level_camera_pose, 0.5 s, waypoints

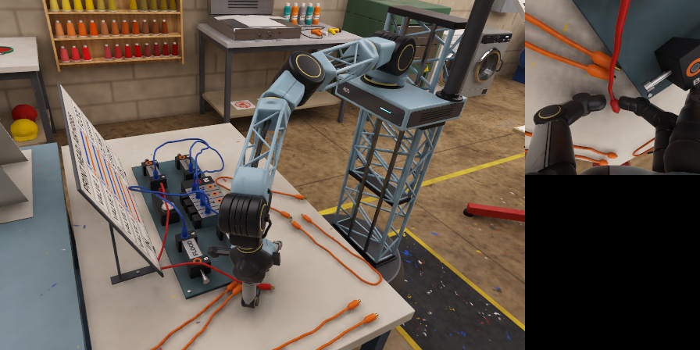R 50 732 625, 18 97 19, 20 -22 95, 17, tips 0 -22 158, 30 125 157, 0 19 160, -30 124 157. Base. Camera 746, 4 54 84, 100 -8 0
R512683406518597519520478595017t500500500i500500500m500500500r500500500 B500500500

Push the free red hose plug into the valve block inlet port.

R512684407518597519520478595016t500501500i500498501r500501499
